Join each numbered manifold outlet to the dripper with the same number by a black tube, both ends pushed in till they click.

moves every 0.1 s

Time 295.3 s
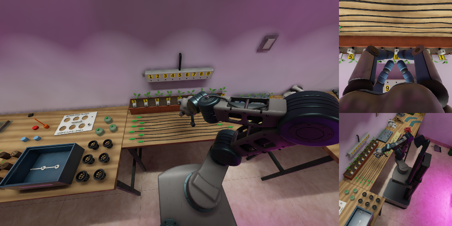C550 R526629373493578562424456547021t500480655i520500655m500520655r480500655e578549290 E492550

R500501500t500520488i469500479m500469479r531500479
R500500500500500500500t500495502i505500503m500505503r495500503
R500500500i514500507r486500507
Rt500488506m500513507
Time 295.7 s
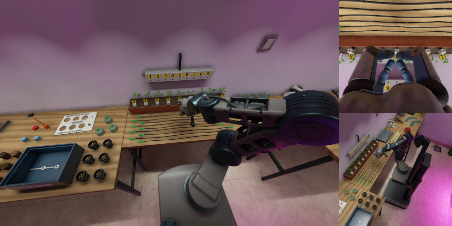C550 R526629373493578563424455547022t500478656i519500656m500519656r481500656e578549290 E492550

hold
hold
R505501502500504500500
R512503504500509500500
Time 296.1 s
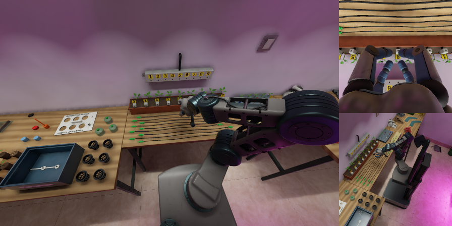C550 R527630373496578563426455550028t500476657i523500657m500523657r477500657e577549290 E492550

R519504506500513500500e489494502
R523505508500515500500e486493502
R526506509500517500500e484496504
R525506510500518500500e484498506
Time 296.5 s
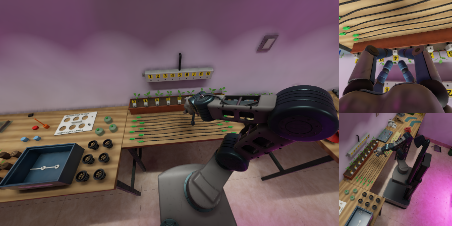C550 R538632377510578562439456566028t500476657i524500657m500523657r476500657e572546291 E492550

R527506510500518500500e484499508
R528506510500519500500e485500510
R528506510500519499500
R527506510500519499500
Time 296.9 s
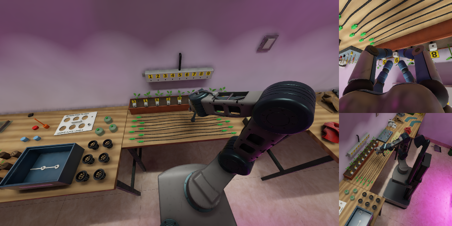C550 R550634381527578556460456580028t500476657i524500657m500523657r476500657e566546296 E492550

R527506511501518500500
R528506511501518500500
R528506511500519500500
R527506511500519500500
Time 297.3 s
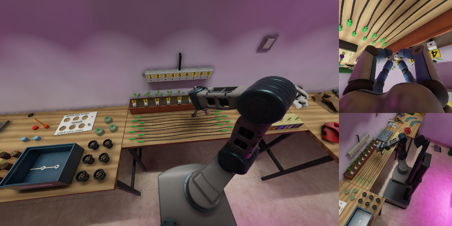C550 R562637385541578547484456588028t500476657i524500657m500523657r476500657e560548303 E492550

R528506512500519499500
R528506512500518499500
R528506512500518500500
R528506512500519500500
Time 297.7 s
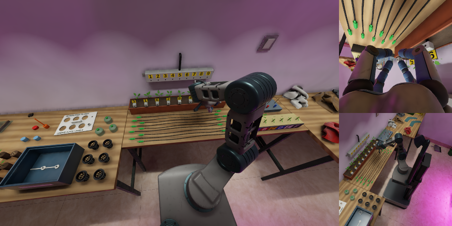C550 R575640390553578533509456589028t500476657i524500657m500523657r476500657e556550313 E492550

R527506512501519499500
R527506512501518499500
R528506512500518500500
R528507512500518500500
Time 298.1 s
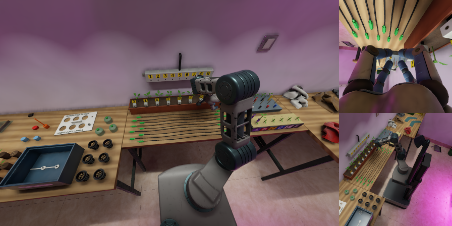C550 R587643395560578517533456584028t500476657i524500657m500523657r476500657e554555326 E492550

R526513512500518499500
R523519511500516499500
R516527507501510500500
R507532503501504500500
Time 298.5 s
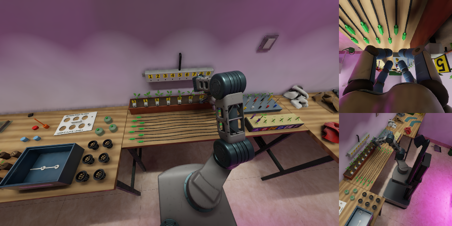C550 R596652398562578505549456575028t500476657i524500657m500523657r476500657e554563339 E492550

R502528500
R499521500
R500511499
R500503499
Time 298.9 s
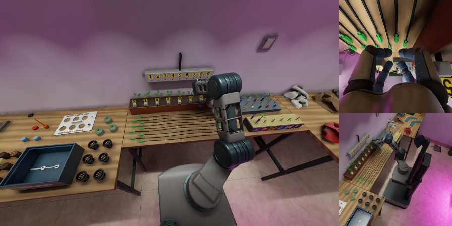C550 R596660398563578505549456575028t500476657i524500657m500523657r476500657e553567343 E492550

hold
hold
hold
R500508501
R500516501500499500500
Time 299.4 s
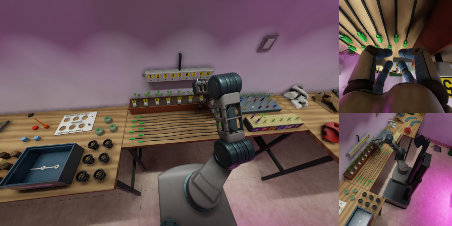C550 R596661398563578506548455575028t500476657i524500657m500523657r476500657e553567343 E492550

R500521502
R500521501500499500500
R500517501
R500513500
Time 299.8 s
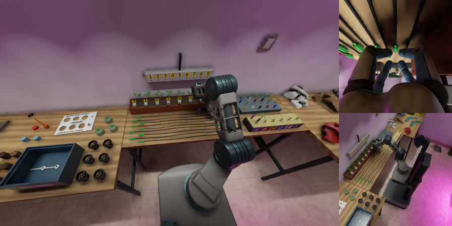C550 R596669399563577506547456576028t500476657i524500657m500523657r476500657e553571347 E492550

R500509500
R500507500
hold
hold
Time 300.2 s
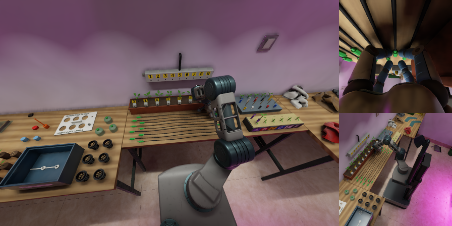C550 R596672399563578506547456576028t500476657i524500657m500523657r476500657e553573348 E492550

hold
Rt500505500i496500500m500495500r504500500
hold
Rt500505500i496500500m500495500r504500500
Rt500505500i495500500m500495500r505500500
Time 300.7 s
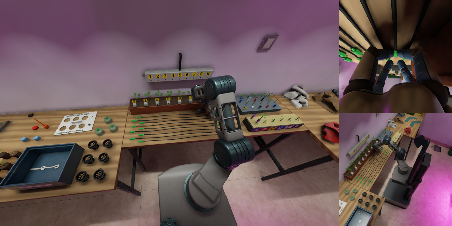C550 R596672399563578506547456576019t500481658i520500657m500519658r480500657e553573348 E492550

Rt500505500m500495500
Rt500505500i495500500m500495500r505500500
Rt500506500i494500500m500495500r505500500
Rt500507499m500495500r505500500
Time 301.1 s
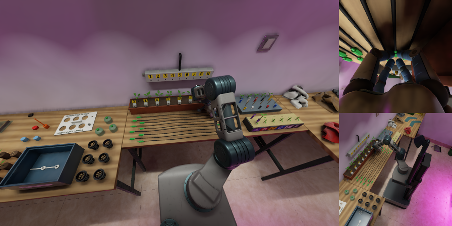C550 R596672399563578506547456576010t500484659i518500659m500514658r485500657e553573348 E492550

R501501500t500508499i493500499m500495500r505500500
R501501500t500509498i491500498m500494500r505500500
Ri490500498m500494499r505500500
Ri489500498m500495499r506500500
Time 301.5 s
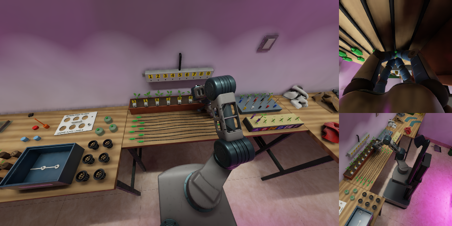C550 R596672399563578506547455576004t500487660i517500660m500510659r488500659e553573348 E492550

Ri488500497r507500499
Rt500521488i470500482m500474484r525500484
Rt500535475i451500458m500455461r544500461
Rt500545461i442500435m500446438r553500438
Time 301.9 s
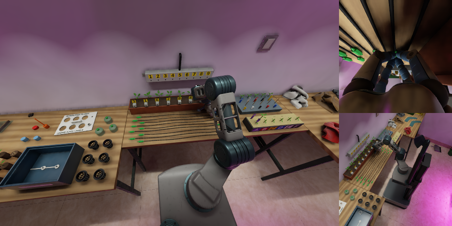C550 R596672399563578506547456576001t500488660i515500660m500507658r491500659e553573348 E492550

Ri443500437m500448439r552500440
Ri444500438m500449440
hold
hold
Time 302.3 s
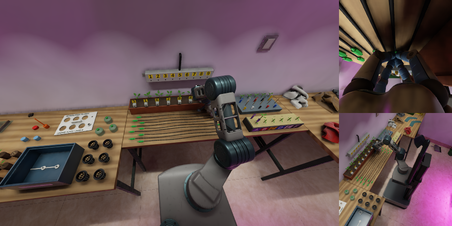C550 R596672399563578506547456576000t500488660i514500660m500506657r491500658e553573348 E492550

hold
hold
R500501500
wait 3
R500490500
R500478500500499500500
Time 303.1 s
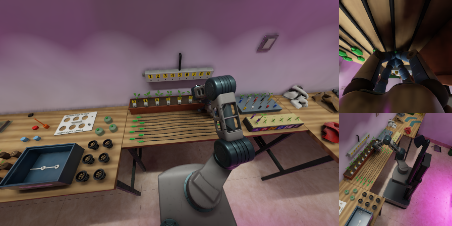C550 R596671399563578506547456576000t500488660i514500660m500506657r491500658e553572347 E492550

R498465499500498500500
R495460497500497500500e503481478
R489467494500491500500
R483477490500485500500
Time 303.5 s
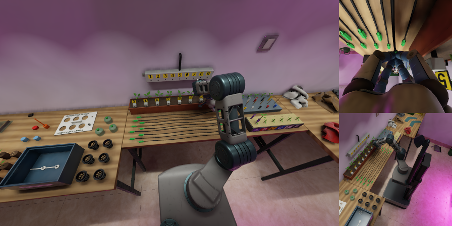C550 R594656398562578511542455579000t500488660i514500660m500506657r491500658e554564338 E492550

R479486488499482500500
R478491487499482501500
R480494487500482501500
R480494487500482501500
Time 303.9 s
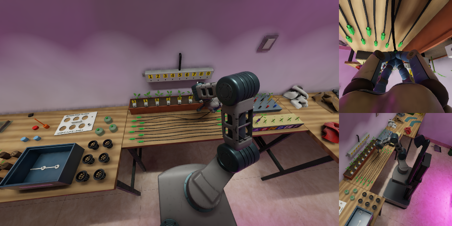C550 R584651393556578527519456588000t500488660i514500660m500506657r491500658e555556324 E492550

R479494488499482501500
R478494489499482500500
R479494490500482500500
R479494491499481501500
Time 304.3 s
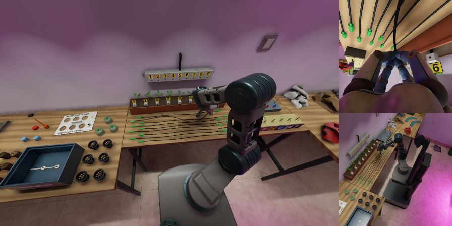C550 R575649388547578541495456590000t500488660i514500660m500506657r491500658e558551313 E492550

R479494491499481501500
R479495492500482501500
R478495493500482501500
R479495494499482500500
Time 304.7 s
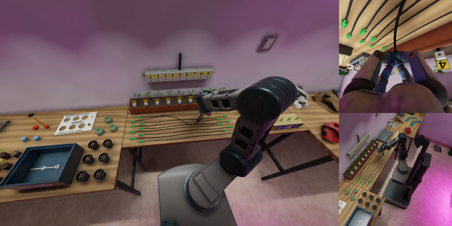C550 R565646385533579552471456585000t500488660i514500660m500506657r491500658e562548304 E492550

R479495495499482500500
R479496495499481501500
R479496495499481501500
R479496496500482501500
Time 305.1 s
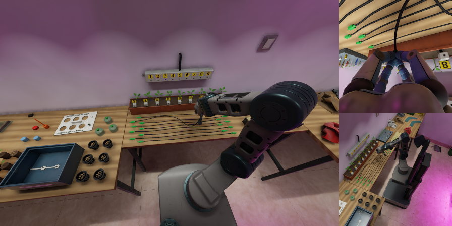C550 R556645383518579558448457574000t500488660i514500660m500506657r491500658e566547297 E492550

R478496497500482501500
R479497498499482500500
R481501508499484500500
R483507519500487501500
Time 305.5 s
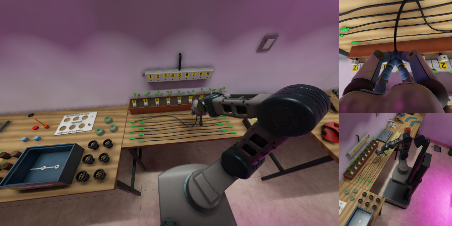C550 R547644384503580560431458559000t500488660i514500660m500506657r491500658e568547295 E492550

R488510527500493501500e491506523
R494509530e490508526
R498506525
R499504519
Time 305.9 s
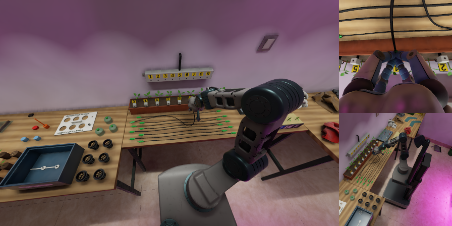C550 R543647395498580560428458555000t500488660i514500660m500506657r491500658e564549304 E492550

R499501510
hold
R500500500
hold
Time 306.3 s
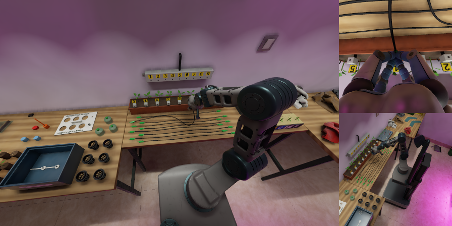C550 R543648397498580560428457555000t500488660i514500660m500506657r491500658e563550307 E492550

hold
hold
hold
hold
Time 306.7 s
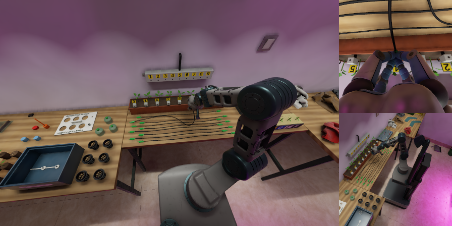C550 R543648397498580560428457555000t500488660i514500660m500506657r491500658e563550307 E492550

hold
hold
R500500501
R500499503
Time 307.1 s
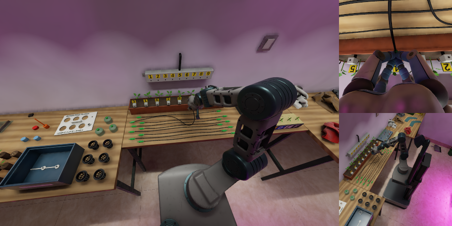C550 R543648398498580560428457555000t500488660i514500660m500506657r491500658e563550307 E492550

R499499505
R499499506
R499500506
R500500505
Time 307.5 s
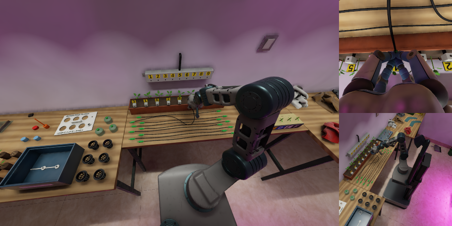C550 R543648400498580560428457555000t500488660i514500660m500506657r491500658e563550308 E492550

R500500505
R499499506
R499500506
R499500507
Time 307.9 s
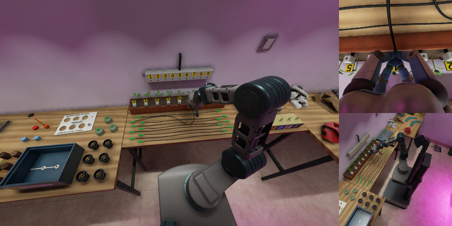C550 R542648402499580560428458555000t500488660i514500660m500506657r491500658e562551310 E492550

R499500509
R499499510
R499499510
R498499512
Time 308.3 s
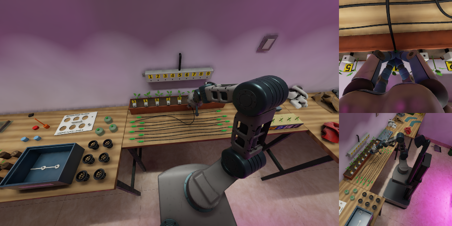C549 R542648403499581559428458555000t500488660i514500660m500506657r491500658e562551312 E492550

R497499514502500500500
R497499516
R500501499501500500500
hold
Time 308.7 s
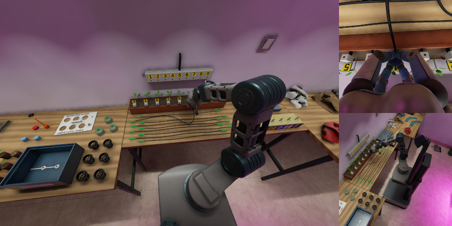C550 R542647404499581559428459555000t500488660i514500660m500506657r491500658e562551312 E492550

hold
hold
hold
hold
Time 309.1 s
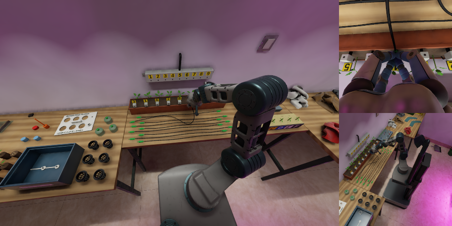C550 R542647404499580560428458555000t500488660i514500660m500506657r491500658e562551311 E492550

R500500497501500500500t500541466i448500446m500453449r548500448
R500500496t500522483i467500473m500473476r529500475
R500500495t500498495i497500493m500505496r498500495
Rt500489498i510500498m500517500r486500499
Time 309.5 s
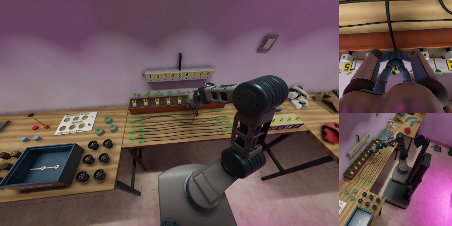C550 R542648403499579561428457554004t500486657i515500657m500509655r489500656e562551311 E492550

R501500493t500488499i511500499
R501498493t500488501i512500501
R501491492t500495500i505500500m500506501r495500501
R501483486t500500501i501500500
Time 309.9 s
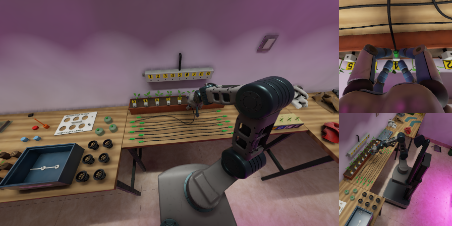C550 R543645400499580560428457555030t500474657i525500657m500523657r477500657e563550308 E492550

R503477476t500502500i498500500
R504476468t500502500
R503474461
R500474457499498500500
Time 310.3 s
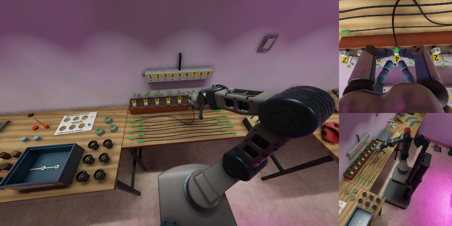C550 R544634385498579561428457554029t500476657i524500657m500524657r477500657e570547293 E492550

R489479461499493500500
R476486470500487500500
R465495484500483500500
R460502495500481500500
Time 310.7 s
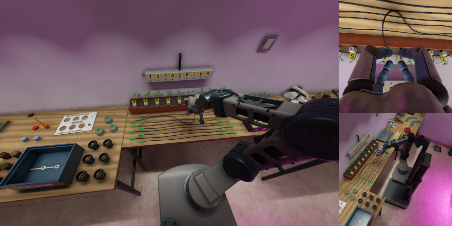C550 R532629375487579559418457539029t500476657i524500657m500524657r477500657e577547282 E492550

R458506501500481500500
R458506501500481500500
R459506500500481501500
R459506500500480501500
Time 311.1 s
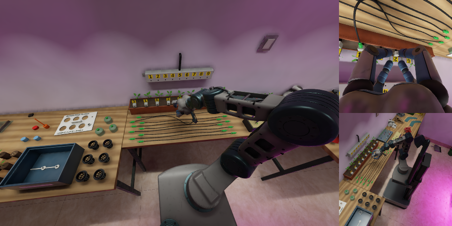C550 R514632375471579553411457514029t500476657i524500657m500524657r477500657e572546289 E492550

R459506500500480501500
R460506500500481500500
R459505499501481500500
R460506498501481501500
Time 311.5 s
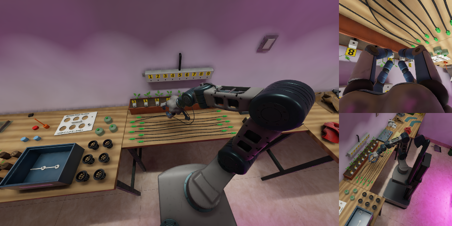C550 R496635374457579543410457488029t500476657i524500657m500524657r477500657e565547298 E492550

R460506498500481501500
R460506498500481501500
R459506499500481501500
R459506499500481501500
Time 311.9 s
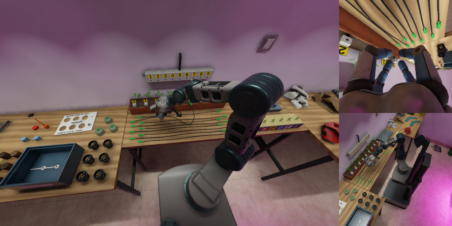C550 R478637374446579529418457464029t500476657i524500657m500524657r477500657e556548308 E492550

R460506500500481501500
R459506501501480501500e477515529
R459506503501481501500e475516530
R459506503500481501500
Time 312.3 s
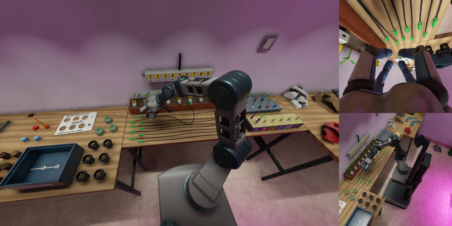C550 R460640374439578513432457441029t500476657i524500657m500524657r477500657e546554321 E492550

R457506505500481501500
R458506507500481501500
R458505508500481501500
R458507508500481501500
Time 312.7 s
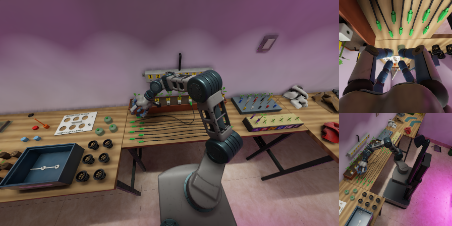C550 R442643376438578495452456424029t500476657i524500657m500524657r477500657e532562336 E492550

R459512507500482500500
R463517507500484501500
R476526505500490501500
R490533503500496501500
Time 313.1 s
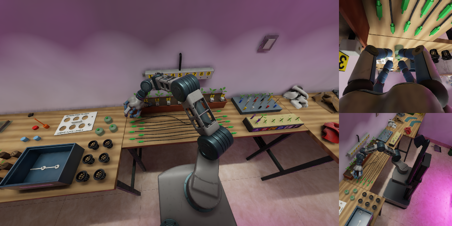C550 R429652378440578482467456416029t500476657i524500657m500524657r477500657e517573348 E492550

R498529501
R500521500
R500511499
R501503500
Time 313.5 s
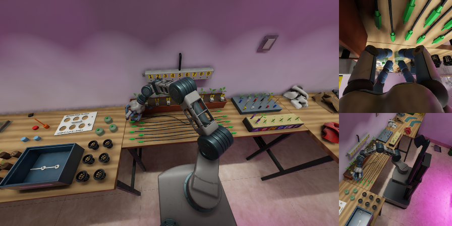C550 R428659378439577482468456416029t500476657i524500657m500524657r477500657e515578351 E492550

hold
hold
hold
R500508502
R501517504
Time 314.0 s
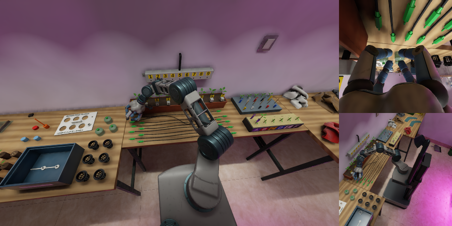C550 R429661379439578482468456416029t500476657i524500657m500524657r477500657e515578351 E492550

R501521505
R500520504500500499500
R500517502
R500514501
